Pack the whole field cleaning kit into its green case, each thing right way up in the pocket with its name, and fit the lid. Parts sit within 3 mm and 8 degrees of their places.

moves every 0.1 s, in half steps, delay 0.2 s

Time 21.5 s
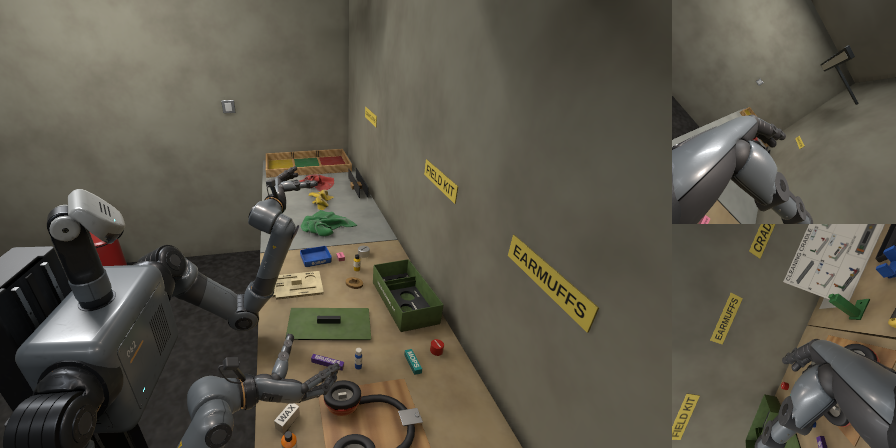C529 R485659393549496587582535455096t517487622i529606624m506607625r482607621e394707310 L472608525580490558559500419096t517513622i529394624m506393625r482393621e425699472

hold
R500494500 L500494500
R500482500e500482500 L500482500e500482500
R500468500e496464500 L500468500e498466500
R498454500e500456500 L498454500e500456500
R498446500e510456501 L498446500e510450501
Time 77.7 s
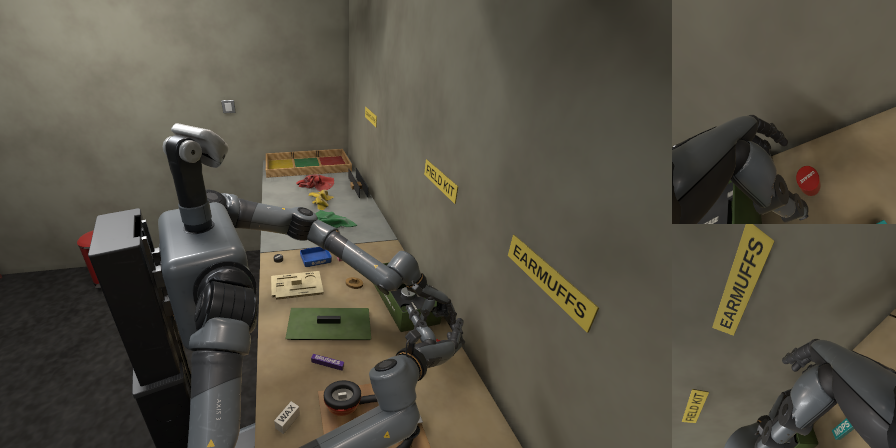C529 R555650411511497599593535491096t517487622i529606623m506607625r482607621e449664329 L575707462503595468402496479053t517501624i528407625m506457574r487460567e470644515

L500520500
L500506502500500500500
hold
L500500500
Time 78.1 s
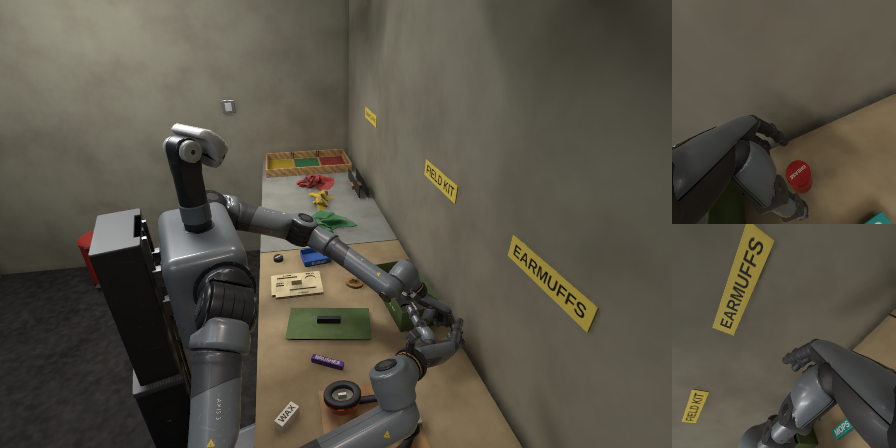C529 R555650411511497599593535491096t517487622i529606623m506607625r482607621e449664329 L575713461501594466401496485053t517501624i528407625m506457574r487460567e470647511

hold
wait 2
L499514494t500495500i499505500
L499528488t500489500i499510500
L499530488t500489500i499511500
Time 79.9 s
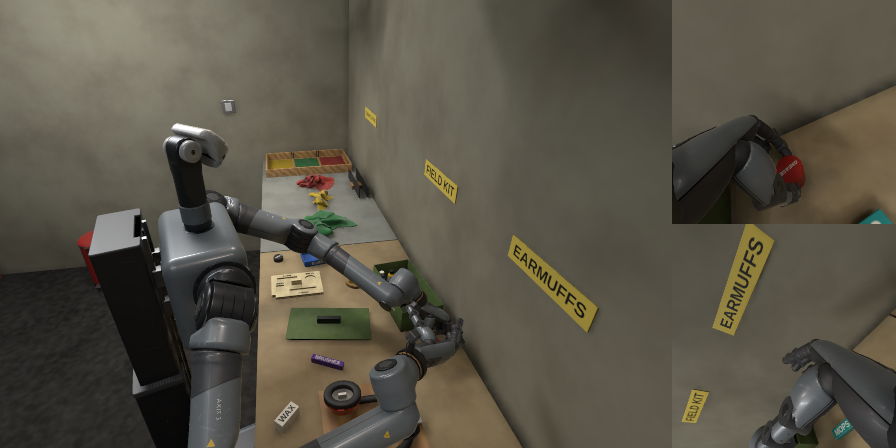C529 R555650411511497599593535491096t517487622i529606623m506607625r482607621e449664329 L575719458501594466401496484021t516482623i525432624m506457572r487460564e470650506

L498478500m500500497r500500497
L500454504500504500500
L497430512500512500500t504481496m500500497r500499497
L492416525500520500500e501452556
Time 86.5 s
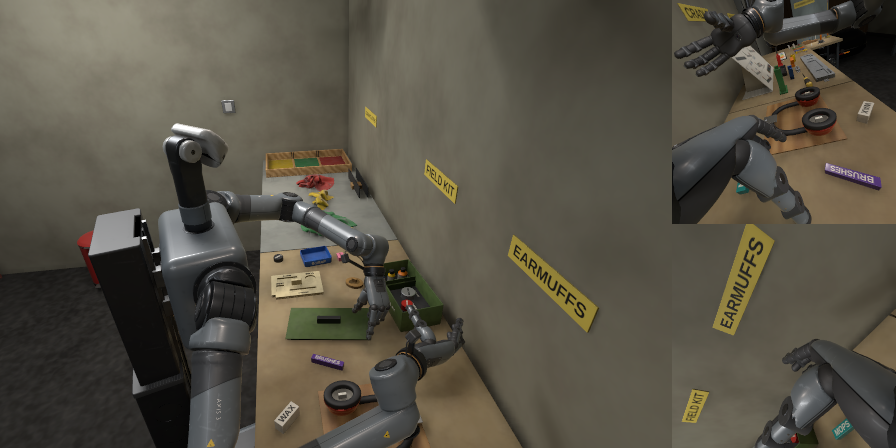C529 R555650411511497599593535491096t517487622i529606623m506607625r482607621e449664329 L514693449468594493466496594065t517509623i529398625m506456575r487460567e458640537

L428510412500538500500
L426512414500538502500
L427512416498540502500
L427516416498540500500e530510433
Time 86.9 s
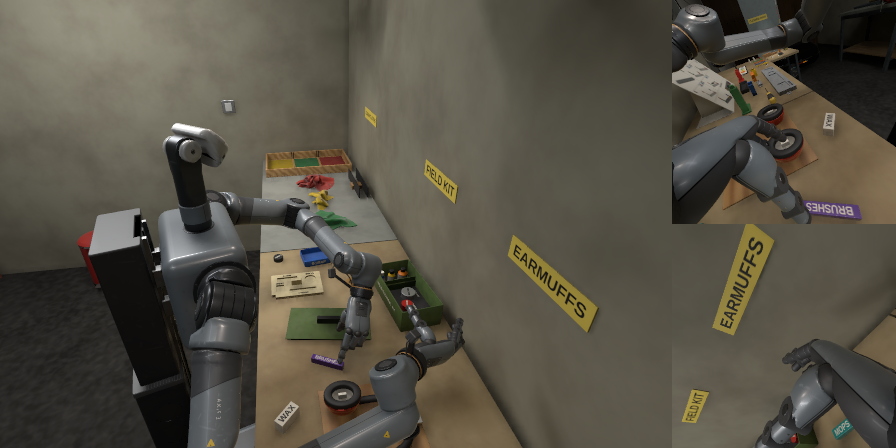C529 R555650411511497599593535491096t517487622i529606623m506607625r482607621e449664329 L498695431467594502495496600065t517509623i529398625m506456575r487460567e464643526

L428520414500538500500e530508425
L429524416500538500500e525512420
L429530418500538500500e519516414
L433538423498536500500e511518413
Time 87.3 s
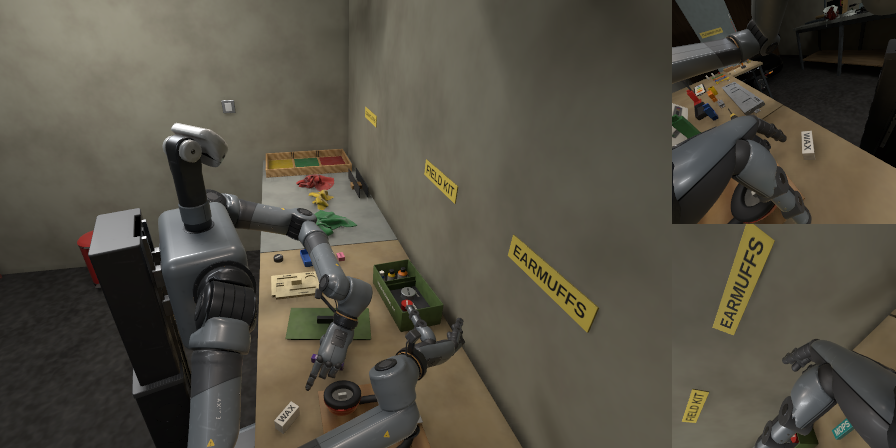C529 R555650411511497599593535491096t517487622i529606623m506607625r482607621e449664329 L484698415468594511521496598065t517509623i529398625m506456575r487460567e469644515

L446544436498526500500e506512425
L460546453500516500500e507496441
L478542476e505494465
L491534491500502500500
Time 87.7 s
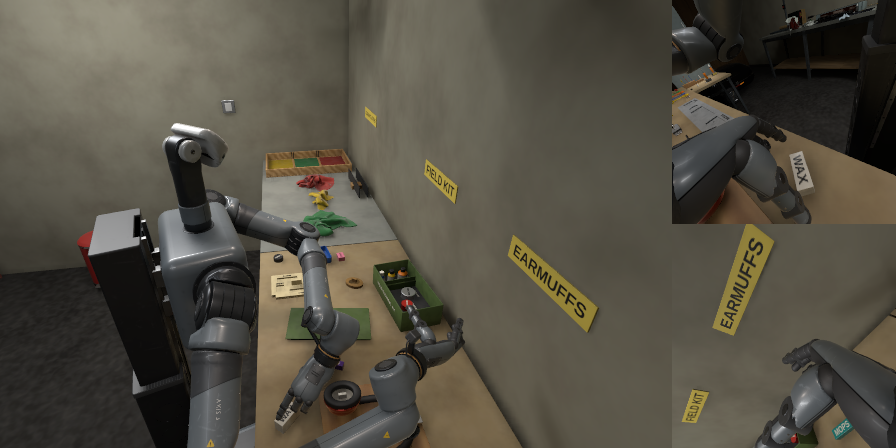C529 R555650411511497599593535491096t517487622i529606623m506607625r482607621e448664329 L470708399471594518545496589065t517509623i529398625m506456575r487460567e473647494

L498520498
hold
hold
hold
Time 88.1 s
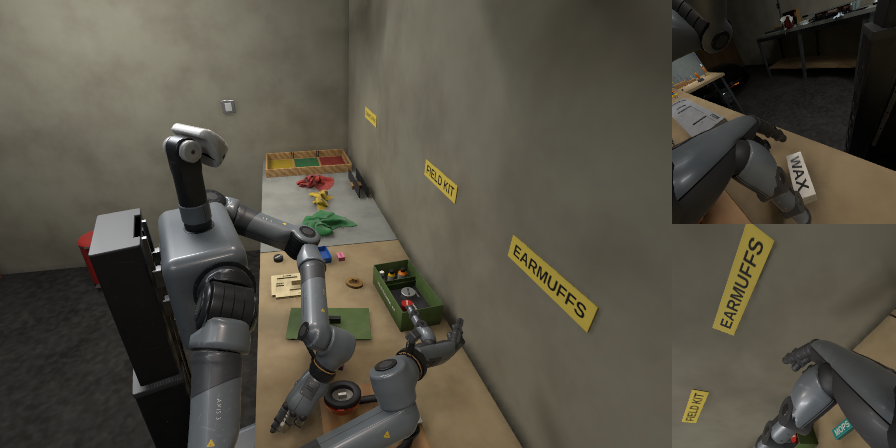C529 R555650411511497599593535491096t517487622i529606623m506607625r482607621e449664329 L469713397471594519546496589065t517509623i529398625m506456575r487460567e472648491

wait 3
L496514504498502500500t500495501i499507500
L493528509t500489501i499512500
L491530509t500489501i499512500
L493522507i499512500
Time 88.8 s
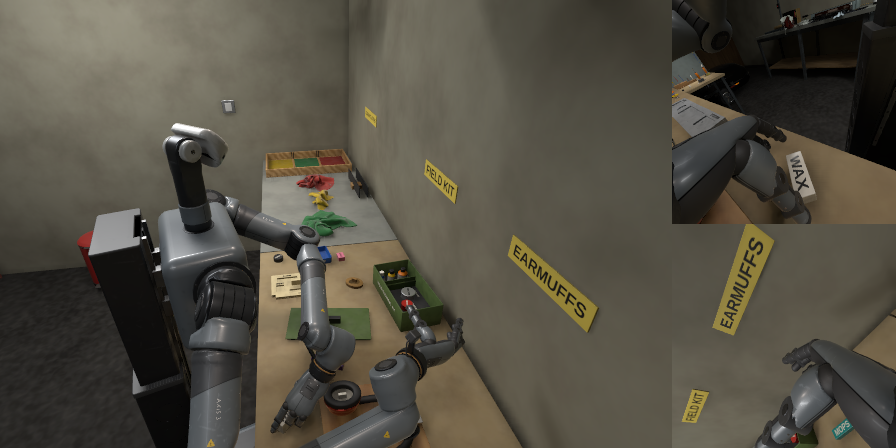C529 R555650411511497599593535491096t517487622i529606623m506607625r482607621e449664329 L469714398471594518546497589063t517508623i528400625m506456575r487460567e472648492

L496512502i499512500
Lt500498498i500505500
Lt500496499i500499500
Lt500495501i499505500m500500499r500500499
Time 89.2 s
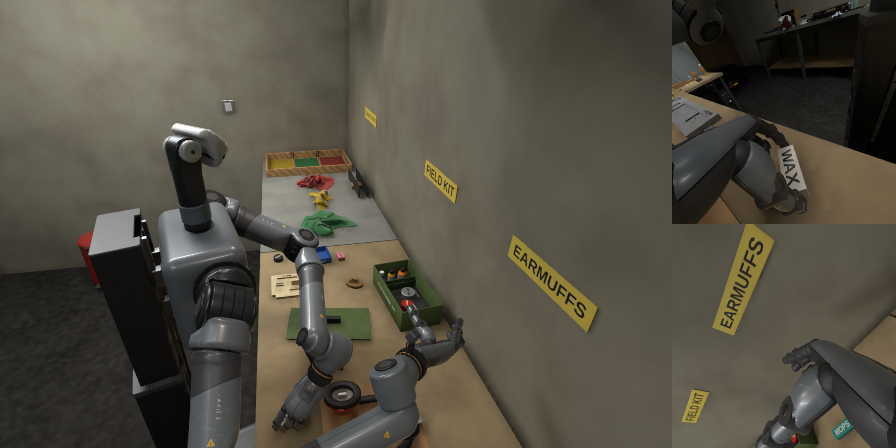C529 R555650411511497599593535491096t517487622i529606623m506607625r482607621e449664329 L467719399471594518546497589044t517497624i527418625m506456575r487460567e471651492

Lt501490501i499514499m500500497r500500497
Lt501485500i499520497
Lt501484500m500500497r500500497
Lt502481499i499518497m500500497r500500497
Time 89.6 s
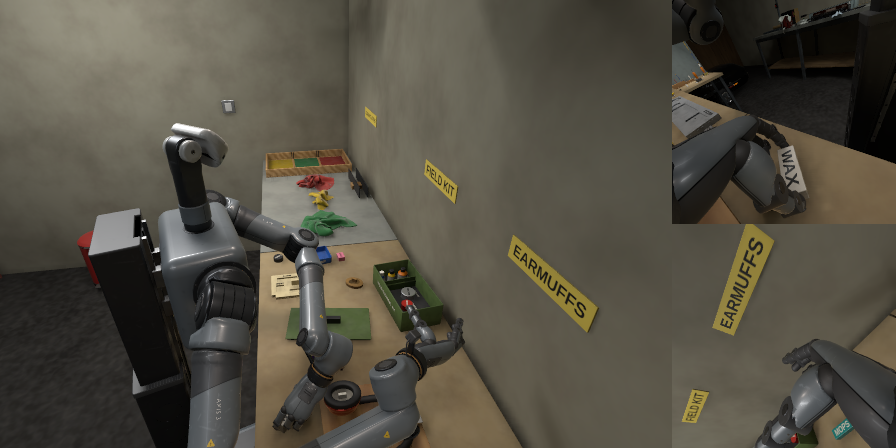C529 R555650411511497599593535491096t517487622i529606623m506607625r482607621e449664329 L467719399471594518546497589042t517496624i527418625m506456574r487460566e471651492

L500496502m500500497r500500497
L500476502500498500500m500500497r500500497
L504452506500494500500m500500497r500500497
L518434519500480500500
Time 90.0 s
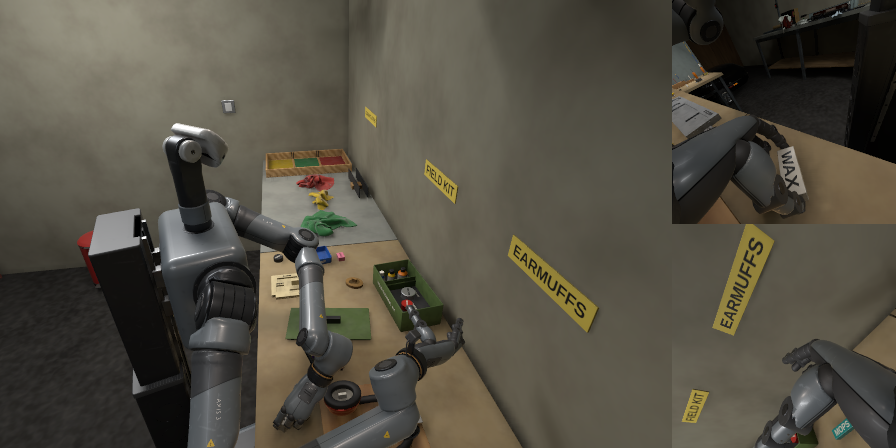C529 R555650411511497599593535491096t517487622i529606623m506607625r482607621e449664329 L467718399471594518546497589041t516496624i527420625m506456569r487460561e471650493

L535424535500464500500m500500497r500499498
L553428552500454500500e499460588
L564438565500448500500e490460595
L570450570500446500500m500499498r500499499e478470594
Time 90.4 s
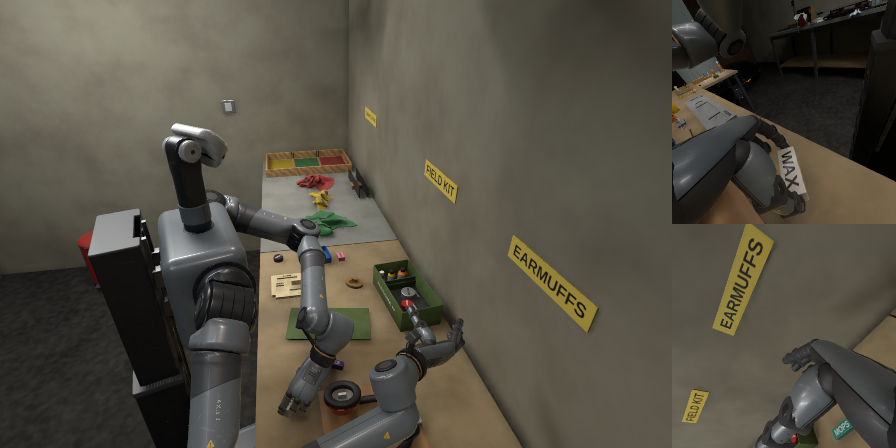C529 R555650411511496599593535491096t517487622i529606623m506607625r482607621e448664329 L473704404469594512528497596041t516496624i527420625m506456566r487459558e472643507

L574460572500446500500e471474587
L574470574500446500500e468474577
L574474574500446500500e466476569
L577478576500446500500e463476563
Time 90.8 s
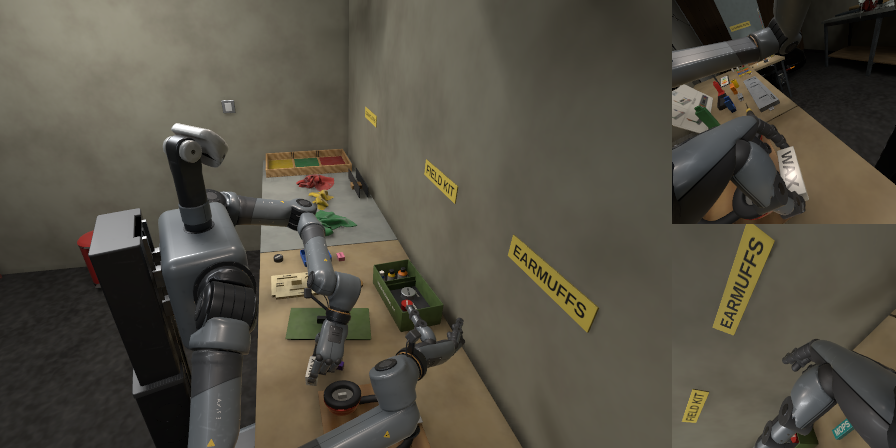C529 R555650411511497599593535491096t517487622i529606623m506607625r482607621e449664329 L486694417467594500493497600042t516496624i527420625m506455564r487458557e468638523

L577482578500446500500
L577484578500446500500t504481500r500499499
L577488576500446500500
L577492576502446500500
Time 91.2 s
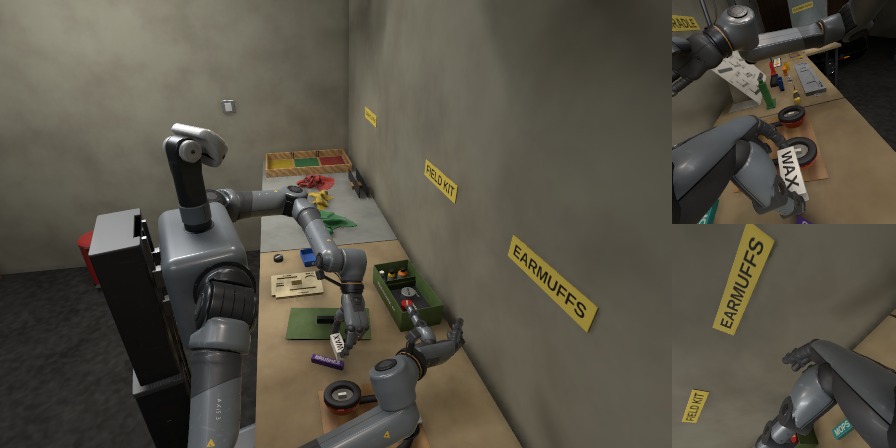C529 R555650411511497599593535491096t517487622i529606623m506607625r482607621e449664329 L505689435470594485449497586042t516496624i527420625m506455564r487458557e458632539

L577494576502446500500
L577496576500446500500
L577498576500446500500
L577500578500446498500
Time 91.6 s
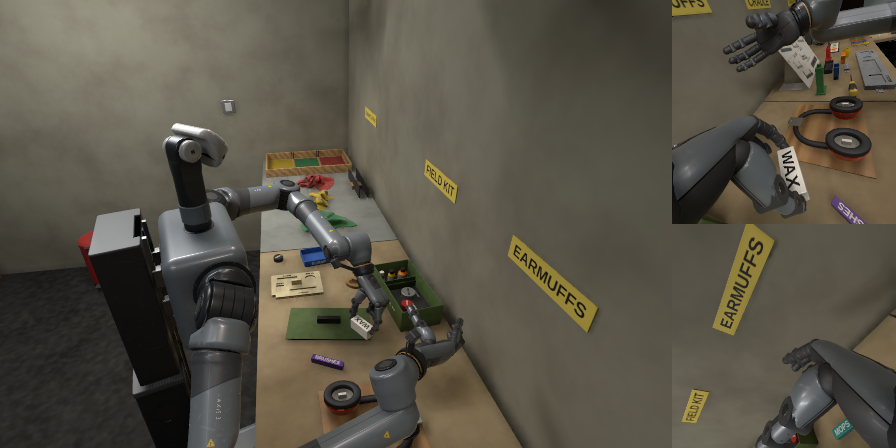C529 R555650411511497599593535491096t517487622i529606623m506607625r482607621e449664329 L520687449477594476422497563042t517496624i527420625m506455564r486457556e454631544

L577504576502446498500e492506505
L574506574502446500500e500508498
L576508574500446500500e505516492
L576514572500446500500e507522487
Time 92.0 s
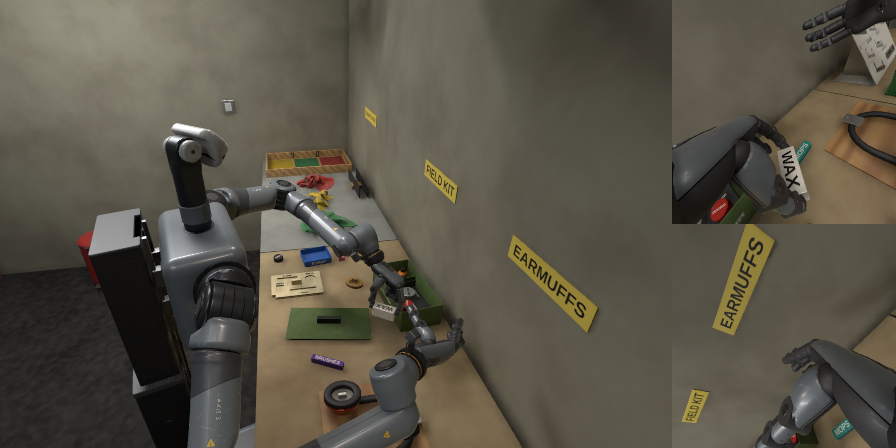C529 R555650411511497599593535491096t517487622i529606623m506607625r482607621e449664329 L537688466488594469404497527042t517496624i527420625m506455564r486457556e451632546

L574518572502446500500e514522481
L572526570502448500500e520524474
L568532565502454498500e522524470
L552544548502470498500
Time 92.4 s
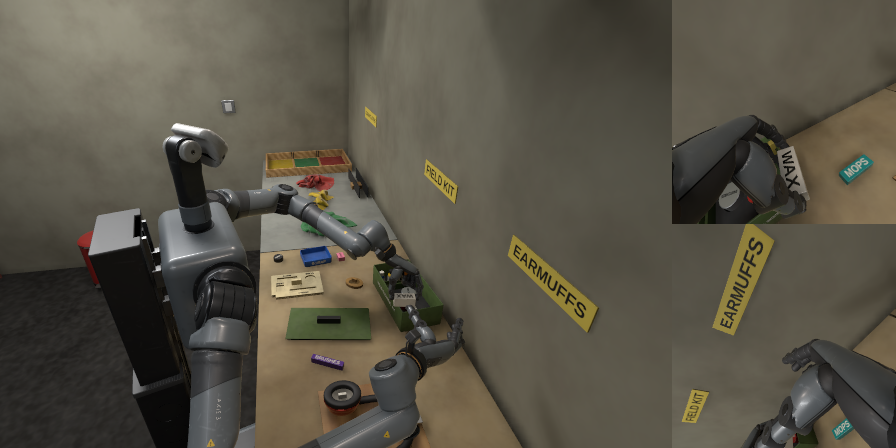C529 R555650411511497599593535491096t517487622i529606623m506607625r482607621e449664329 L556691484503594467402496481042t517496624i527420625m506455564r486457556e454637542

L535554531502486500500
L515564515500496500500
L504566504
L500556498
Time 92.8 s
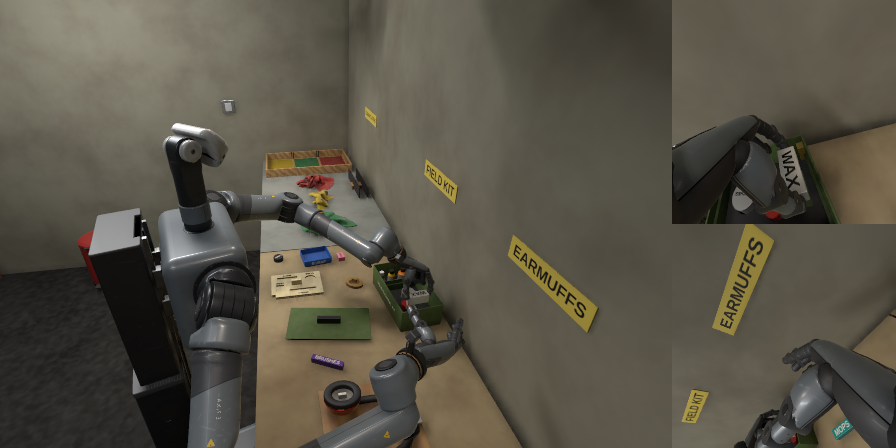C529 R555650411511497599593535491096t517487622i529606623m506607625r482607621e448664329 L566699493509594469407497463042t517496624i527420625m506455564r486457556e457641537

L500538498
L498520500
L498508500
hold
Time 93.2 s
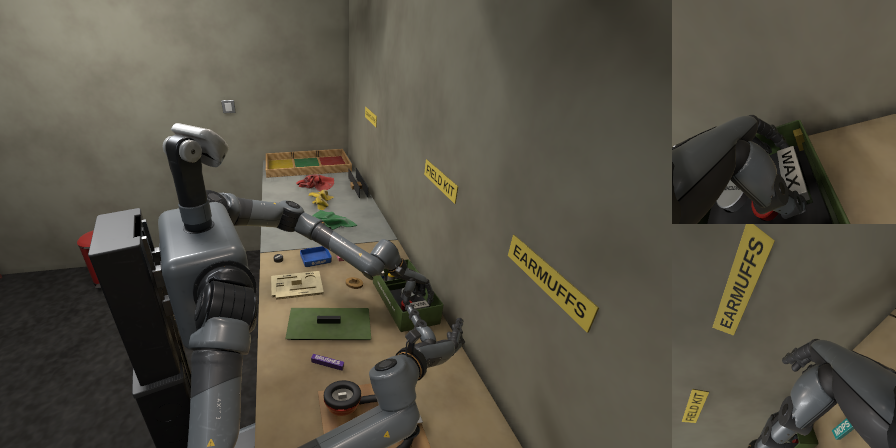C529 R555650411511497599593535491096t517487622i529606623m506607625r482607621e448664329 L567712493509594468407497463042t517496624i527420625m506455564r486457556e457648534

hold
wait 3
L500500500
L502506500498498500500
L502510498496498498500
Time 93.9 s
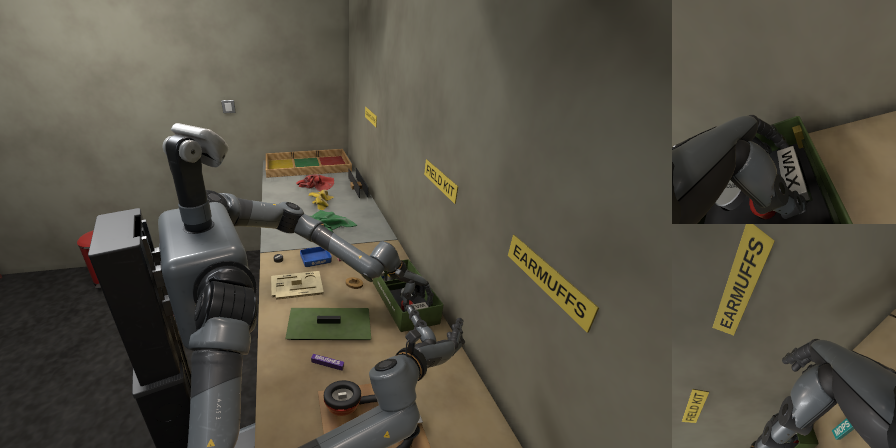C529 R555650411511497599593535491096t517487622i529606623m506607625r482607621e449664329 L567712493509594468407497463042t517496624i527420625m506455564r486457556e457648534

L502510498496500498500
L502510500496500500500
L500510500498500500500
L500510500e502500498
